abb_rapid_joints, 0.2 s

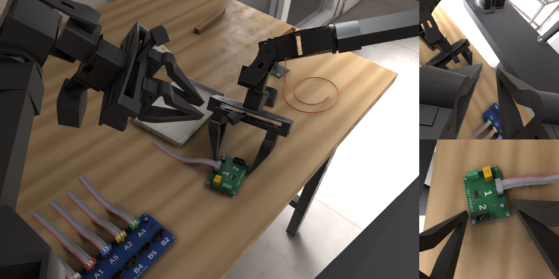R joints 43 46 63 37 64 93, 407 3 13, -24 51 -82, 91 42 0, 66. L joints 28 29 63 52 97 82, 395 108 218, -50 -61 -61, -77 63 0, 22. Camera 136 309 530, 49 -44 -75, -64 -77 3
T_ROB_R: MoveAbsJ [43.0,46.5,63.5,37.0,63.6,92.9], vmax, fine, tool0;
T_ROB_R: g_MoveTo 66.0;
T_ROB_L: MoveAbsJ [28.5,29.1,62.9,51.6,97.5,81.9], vmax, fine, tool0;
T_ROB_L: g_MoveTo 22.2;

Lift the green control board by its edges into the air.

T_ROB_R: MoveAbsJ [43.3,46.7,63.4,37.1,63.0,92.6], vmax, fine, tool0;
